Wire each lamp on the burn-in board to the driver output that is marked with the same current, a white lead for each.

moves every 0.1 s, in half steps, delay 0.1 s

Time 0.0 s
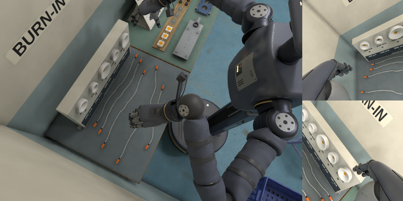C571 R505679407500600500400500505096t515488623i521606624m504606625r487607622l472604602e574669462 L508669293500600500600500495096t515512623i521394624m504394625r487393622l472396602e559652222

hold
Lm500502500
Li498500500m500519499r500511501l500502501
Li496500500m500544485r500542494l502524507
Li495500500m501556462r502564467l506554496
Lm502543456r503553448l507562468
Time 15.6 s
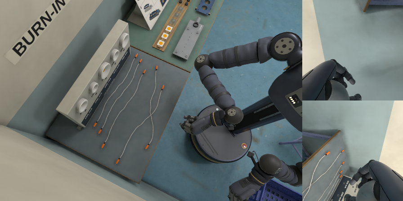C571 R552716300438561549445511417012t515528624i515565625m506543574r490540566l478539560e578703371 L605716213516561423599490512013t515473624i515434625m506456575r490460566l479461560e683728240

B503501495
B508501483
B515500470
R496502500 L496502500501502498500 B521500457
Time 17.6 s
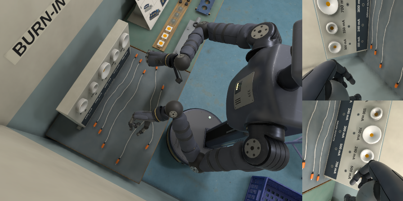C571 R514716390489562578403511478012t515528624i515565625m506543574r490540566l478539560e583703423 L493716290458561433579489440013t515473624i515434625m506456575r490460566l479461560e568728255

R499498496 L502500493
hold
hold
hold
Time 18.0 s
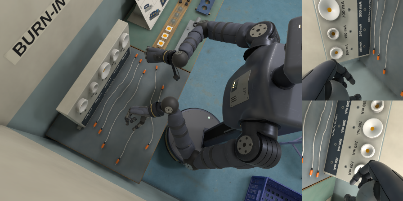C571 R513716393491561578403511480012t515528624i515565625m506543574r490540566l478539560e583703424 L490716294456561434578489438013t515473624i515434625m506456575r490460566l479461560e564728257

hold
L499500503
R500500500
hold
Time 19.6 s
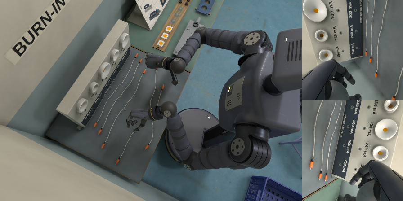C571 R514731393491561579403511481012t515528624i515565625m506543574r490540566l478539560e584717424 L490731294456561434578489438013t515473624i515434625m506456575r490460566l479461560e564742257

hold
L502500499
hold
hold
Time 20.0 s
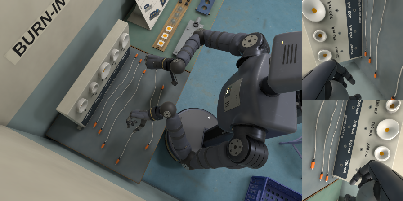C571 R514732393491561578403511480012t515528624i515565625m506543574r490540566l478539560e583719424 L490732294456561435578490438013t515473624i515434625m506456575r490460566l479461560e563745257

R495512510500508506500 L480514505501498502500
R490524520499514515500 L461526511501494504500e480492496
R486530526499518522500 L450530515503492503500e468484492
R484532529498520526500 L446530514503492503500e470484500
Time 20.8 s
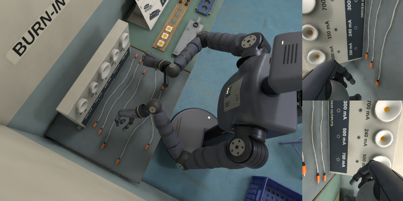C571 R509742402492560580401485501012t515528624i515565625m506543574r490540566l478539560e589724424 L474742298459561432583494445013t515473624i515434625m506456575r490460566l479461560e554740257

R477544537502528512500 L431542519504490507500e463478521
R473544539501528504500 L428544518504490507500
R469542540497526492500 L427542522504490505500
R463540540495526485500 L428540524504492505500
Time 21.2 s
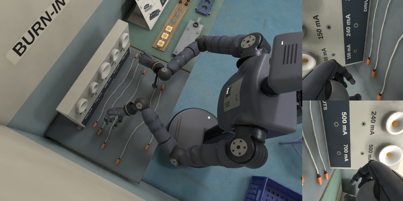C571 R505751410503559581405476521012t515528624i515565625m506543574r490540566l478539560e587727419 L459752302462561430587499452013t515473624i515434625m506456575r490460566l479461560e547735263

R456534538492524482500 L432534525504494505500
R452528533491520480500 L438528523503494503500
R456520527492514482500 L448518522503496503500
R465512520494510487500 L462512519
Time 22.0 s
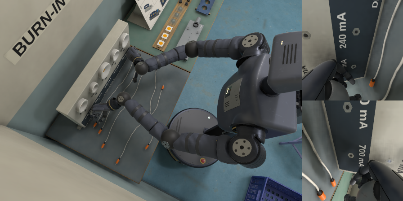C571 R492761421533561572410496544012t515528624i515565625m506543574r490540566l478539560e572724407 L438761310465561429591503458013t515473624i515434625m506456575r490460566l479461560e537724280

R496524506 L494524500500502500500
R492548509 L487546498500504500500
R492554509 L487552498500504500500
R494548508498500501500 L489548498502504499500
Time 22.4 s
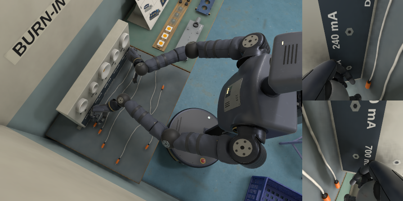C571 R491766422532561572410496543012t515528624i515565625m506543574r490540566l478539560e571725405 L437766310464561430590503457013t515473624i515434625m506456575r490460566l479461560e536723281

R497536505 L495536497
R501524502500500500500 L499524498e495492504
R501512502 L500512500e496494499
L499506498e497498499
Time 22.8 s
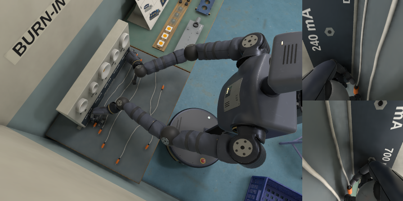C571 R490774423532562572410496544012t513528624i515565625m506543574r490540566l478539560e571726402 L436774310463562431589503455013t514473624i515434625m506456575r490460566l479461560e535721284

Rt503499500 Lt502500500e501500497
Ri500501500
Rt503504500i500497500 Lt503496500i500503500
Rt502504500i500496500
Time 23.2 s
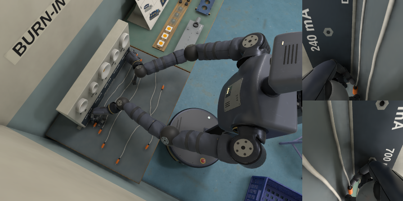C571 R490774423532562572410496544012t513528624i515565625m506543574r490540566l478539560e571726402 L436774309463562431589504455013t513473624i515434625m506456575r490460566l479461560e535721284

Lt502496500i500504500
R501504502t502505500i501495500 Lt502495500i500504500
Ri501495500 Li500504500
Rt502504500i501494500 Lt502496500i501505500
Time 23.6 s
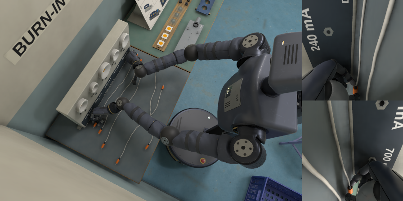C571 R490774423532562572410496543007t513531624i515563626m506543574r490540566l478539560e571726402 L436774309463562431589504455008t513469624i515437625m506457574r490460566l479461560e535721284

Rt502504500i501493499 Lt502495500i501506500
Rt501504500i501492499 Li501506500
Rt501504500i501492499 Lt502496500i501507499
Rt501505500i501492499 Lt501495500i501509499
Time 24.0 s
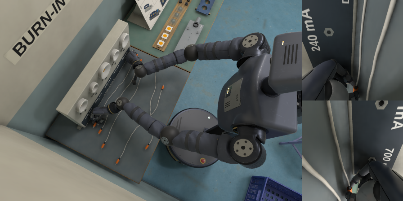C571 R490774423532561572410496543002t514535624i515560626m506543574r490540566l478539560e571726402 L436774310463562431589504455002t514465624i515440627m506457574r490460566l479461560e535721284

R502504499t501503499i501494498 L501504497t501500500i501508499
R502494499499500496500t502507497i502490496m500500498r500500498l501500498 L502496499499502498500t501495498i501508497m500500499r500500499l500500499
R505484496499498496500t502512495i502485494m500500497r500500497e503492514 L506488498t502490496i502512495m500500497r500500497l500500497
R508474493500492494500t502512496i502488496l501500497 L513474496497506499500t502486495i502511495l501500497
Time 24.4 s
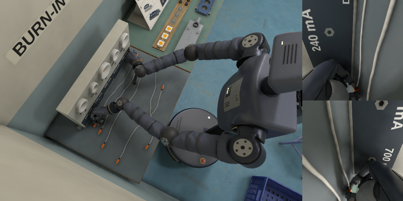C571 R490773423533561572410497543000t514535624i516557626m506543573r490540565l479539559e571726402 L436774310463562431589503455001t514466625i516444626m506457574r490460566l479461560e535722283

R516472490501484489500t501508498i501493498m500500497r500500497l501500497 L522466490497512497500t501491497i501506498m500500497r500500497
R523474488501480485500t501506498i501494498m500500497r500500497 L533464487496520495500t501493498i501505498m500500497r500500497l501499497
R527474487502476482500m500500497l500500498 L540466488496526493500i501507498m500500497
R527474487504472480500m500500497r500501497l500501498 L542470500494528494500t501492498i501509498m500500497r500500497
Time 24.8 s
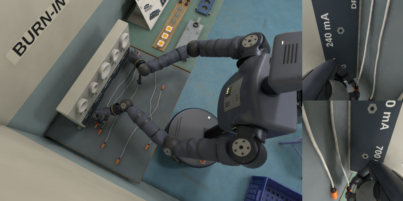C571 R494767421529558576405505531001t515535624i516557626m506544570r490540562l479539556e574725409 L441767308456561434583500444000t514465624i516442626m506456570r490460562l479460556e539728272

R527474487504472480500i501494498m500500497 L543474515494530494500t501490497i501510497m500500497r500500497l500500498
R523472486504472480500 L543480534492530494500t501489497i502511496m500500497l500500498
R516470484503470478500r500501499l500501499 L539486548492530494500t501488496i502512495m500500497r500499497l500500498
R509468484505470477500 L538490555494532494500t501491497i501508497m500500497l500499498
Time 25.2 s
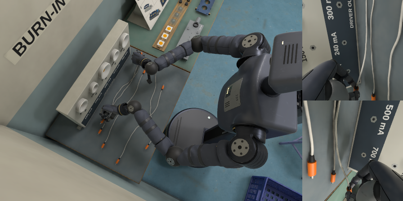C571 R499761418519552583402520510001t515535624i516557626m506544567r490541559l479540554e580724416 L450761313445560442568493427000t514465624i516443626m506456567r490460559l479460553e543732261

R507466483506472479500 L536490557494532496500t501493498i501505498m500499498
R504464480506472481500 L536490562495532497500m500499500r499498500l500499500
R500462481506470481500 L536490564495532497500i501506498m500500501
R498460482504468482500 L538490563495532497500r500499501
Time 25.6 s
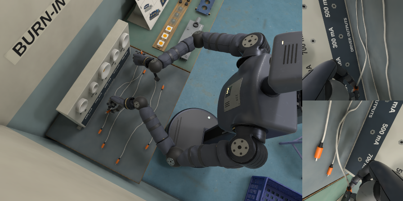C571 R499753414507546589407535490001t515535624i516557626m506544567r490541559l478541553e581721421 L458759326434559455548487413001t514465624i516442626m506455565r490458557l478459552e543732261

R497462480505468484500e495474523 L538490563497532499500
R498462482506470485500 L536490562499532498500
R496464482504470488500 L536490562500534500500
R492466484502468489500 L534490562502534499500
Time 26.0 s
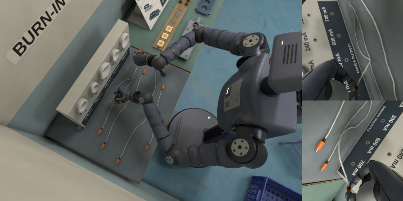C571 R498745410491542590417547470001t515535624i516557626m506544567r490541559l478541553e580715426 L466757341425559471525485404001t514465624i516442626m506456565r490458558l478459553e542732262

R491468486502468489500 L531492561502534499500
R490472489501468489500 L526494563504534499500l500500501
R488474489501468489500 L521498563506532498500i501507498
R485478492501468491500 L515498564506532498500t501492498i501509498
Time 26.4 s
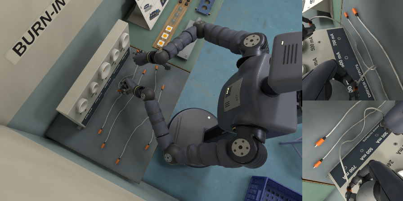C571 R495738406472543586431554451001t515535624i516557626m506544567r490541559l478541553e580711430 L472755356420560492500487401001t514465624i516442626m506456565r490458558l478459553e540730263

R479482494499468492500 L510500566506534498500t501494498i501507498l501500500
R474486498499468490500 L503502566506534498500t500492498i501508498
R472492499499470490500t500507498 L498506564506532498500t501491497i502509497m500500499r500500499l500500499
R471498501499472490500 L496506556505528496500t501489497i502510497m500499498r500500498l500500498
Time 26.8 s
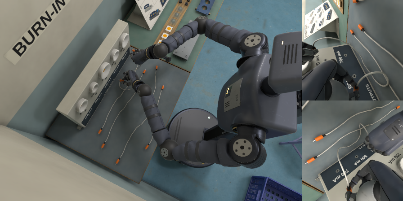C571 R490734405456545577449558437001t515535624i516557626m506544567r490541559l478541553e581706433 L474756371422560514475490404000t514465624i516443626m506456565r490458558l479459553e535724268

R472502503499476492500 L494504551503524497500t502488496i502511496
R476502504500480494500i501493498 L494504540502520499500t502487496i502513495r499499498l500499499
R482504504500486494500i501494498 L496502531502514499500t501491497i501509497m500500499
R491502503501492496500 L497500516501508497500t501492498i500507498
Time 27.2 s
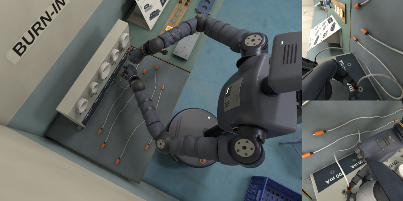C571 R484735405446548569464561429001t514535624i516557626m506544567r490541559l478541553e580703434 L473757382426561528459493409000t514464624i517443626m506455564r490457556l478458551e529716275

Lt501494498i500506498m500501501r500500501l501501501
L501500497r500501502
Lm500501502
Ll500500501
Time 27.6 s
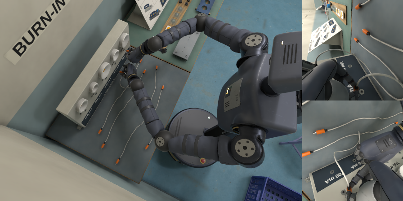C571 R483735406445549568467561429001t514535624i516557626m506544567r490541559l478541553e579702434 L473757384427562530457493410001t514465624i516443626m507456564r490458557l478459552e528714277

hold
R499504503497500503500 L498504501504500499500
R498512507489500506500 L497514503511500496500
R498518513482500508500 L496522506516500492500
R499520515480500509500 L494524508520500489500
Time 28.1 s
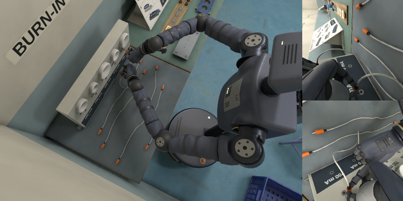C571 R483737406444550566465558426001t514535624i516557626m506544567r490541559l478541553e581703435 L472758384428561533457498410000t514465624i516443626m507456565r490458558l478459553e529715277

R498518513482500508500 L492520507518500492500
R497512510485500507500 L493514504515500495500
R496506506491500505500 L494506502511500496500e505508509
R495502504 L494502502
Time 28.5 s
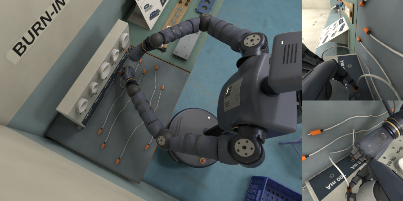C571 R482740409441555559462545419001t514535624i516557626m506544567r490541559l478541553e586705437 L471763386432561541457512410000t514465624i516443626m507456565r490458558l478459553e531717279

R492500503 L492500503
R492500503 L495500504
R492500503 L492500503
R493498504 L492500503
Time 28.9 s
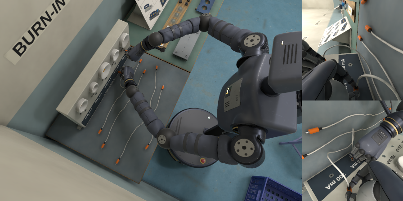C571 R480741410440555558462544419001t514535624i516557626m506544567r490541559l478541553e586705437 L469763386432561542457514411000t514465624i516443626m507456565r490458558l478459553e531717280

R495498504 L494500502
Lt501492498m500500501
Rt500509498i501492498m500501499r500501499 Lt501491498i501508498m500499500
Rt500510497i501491497m500501498r500501498l500500499 Lt501490497i501509497m500499499r500499499l501500499
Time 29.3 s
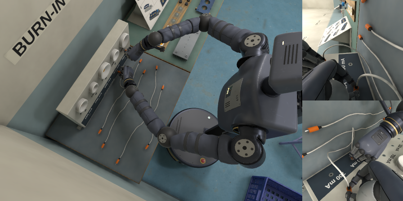C571 R480741410440555558462544419001t514535624i516557626m506544567r490541559l478541553e586705437 L469763387432561542457514411000t515465624i516443626m507456565r490458558l478459553e532717282

Rt501511497i502489497m500501497l500501498 Lt501489497i502511497m500499498
Rt501512497i502488496r499501498 Lt501488496i502513495r500499498
Rt502519493i504481492 Lt502481493i504519492r500500499
R495500504t502524490i504475489 L494500500t503475490i505525489
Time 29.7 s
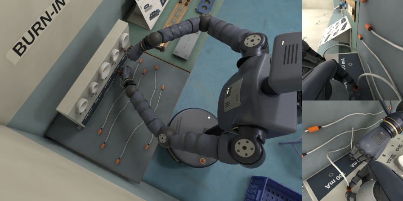C571 R480741410440555558462544419000t515536624i516557626m506545564r490542557l478542552e586705437 L469763387432561542457514411000t515464624i516443626m507455564r490457557l479459552e532717282

R492500503504500499500t502525489i503475488 L492500503496500501500t503475489m500500499l500499499
R494502500509500495500t503522491i500478490 L493500504489500504500t503475489i502525488
R491504503515500493500t505524490i503475488m500500499 L491502503484500508500
R489504504516500492500i504475488 L489502504484500508500r500499499
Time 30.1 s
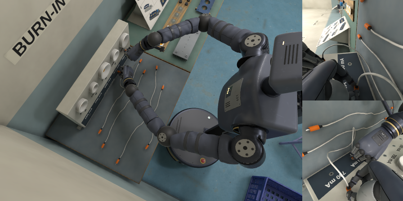C571 R480740410441555560462547420000t513537623i517556626m506545563r489543556l478542551e584704436 L468763387432561540457510410000t515463624i516443626m507455563r490457557l478458551e530716283

R489502504518500492500 L489500504484500508500
R489502506518500492500 L489500506482498508500
R489502506513500494500 L489502506485498507500
R490502508508500497500
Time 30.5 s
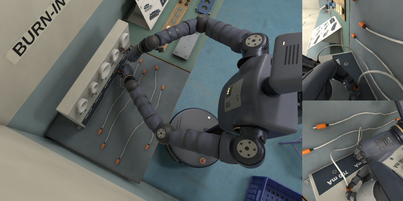C571 R479741410444550566466559427000t515537624i516556626m506545563r489543556l478542551e580704434 L468763387428562532457496410000t515462624i517443626m507455563r490457556l478458551e528710285

hold
hold
L492502501
Rt502519493i504481492 Lt502482493i503520492
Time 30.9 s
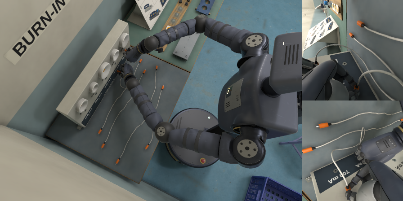C571 R479741410445549568467561428000t515537624i516556625m506545563r489543556l478542551e579703433 L467763388427561530457493410000t515462624i517443626m507455563r490457556l478458551e528709286

R495500504t500507498i501494498 L496500499t501494498i501507498
R498502501t500499500i499501500 L498500501t500501500i499499500
R500502500t499498500i498502500 Lt500502500i496498499
R502502499t500497500i499503500 L502502499t500503500i498497499
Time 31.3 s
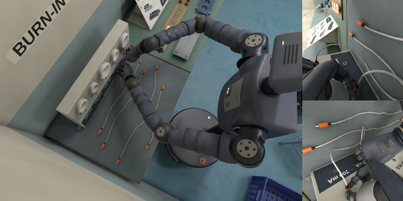C571 R479741410445549568466561429000t515536624i517557626m506545563r489543556l478542551e579703433 L467763388427561530457493410000t515463624i518442626m507455563r490457556l478458551e527709286

R504504501t500496500i499504500 L506504498t500504500i499496500
R506504500t500490500i499510499m500499505r500499502l501498502 L509506497t501510500i499491500m500502503r500502503l501502502
R506502498t500492500i499508499m500499504r500498506l500499503 Li499493500m500502505r500501503l501503504
Rt500495500m500499508r500499505l501498505 Lt500505500m500501508r500502507l500501504
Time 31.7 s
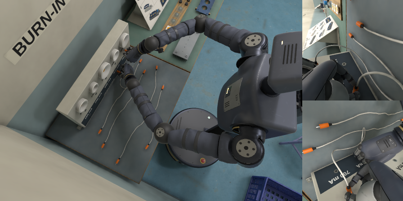C571 R479741410445548568466561429007t515531624i515562626m506545563r490543557l478542552e579704434 L468763387427561530457493410007t515468624i516437626m507455563r490457556l478458551e527710285

Ri500502500m500500505r500499503l500499503 Lr500501503l500501503
Rr500500502 Lt500500501m500500505r500503504
Rt500505500i500497500m500500505r500499505l501499504 Lt500496501i500505500m500500504r500501505l501501505
R501502502m500500504 Li500506500
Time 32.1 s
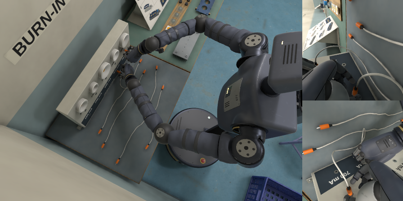C571 R480741410445549568466562429015t515526624i515568625m506544571r490541562l478540556e580704434 L468764387427561530457493410014t515474624i516432626m507457571r490459562l478461556e527710284

R501502504i500496500l501500503 L499500498t500495500i500506500
Rt500504500i500496500 Lt500495500i500506500l500500501
Lt500495500i500506500
R500500500t500503500i500496500 L502500499t500495500i501506500
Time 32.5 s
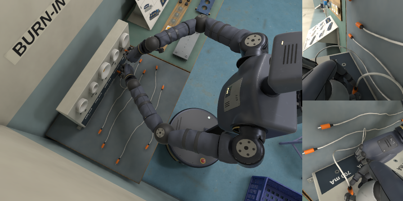C571 R480742410445548568466562429008t515531624i515564625m506544574r490540566l479539560e580704434 L468764387427561530457493410006t515469625i516439626m507457574r490460567l479461560e527710284

Rt500503500i500496500 Lt500495500i501507500
Rt500503500i500496500 Lt500494498i501507498r500500499
Rt500504500i501496500 L500500500t502483493i503518492m500500498r500500497l500499498
R499498498t500499500 Lt504472487i506528485m500500497l501500497
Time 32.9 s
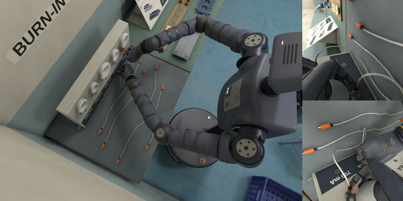C571 R480742410445548568466562429003t515534624i516560625m506544574r490540566l479539560e580704434 L468763387427561530457493410001t515466625i516443627m507457574r490460566l479461560e527710284

R497496497t501510497i502490497m500500499r500500498l500500499 L499498503t504469486i506530484r500500497
R494496500t502521491i503480491m500500497r500500497l500500497 L497498503m500500497r500500497l501499497
R493498504t503530486i505473486 L492496503m500500497r500500497l501500497
R492498507m500500497r500500497 L490498501m500500497r500500497
